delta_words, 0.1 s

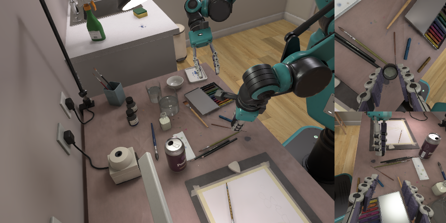R 86 477 697, 11 64 -76, -99 12 -4, 50. L 154 567 509, -6 93 37, 22 -35 91, 28. Camera 1408, -10 69 72, 99 14 0

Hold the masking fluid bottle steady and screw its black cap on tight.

R left 5 down 3 near 8 tipnear 8 ccw 5 tipleft 5 L left 16 up 12 away 14 tipaway 12 cw 1 tipleft 2 close 10
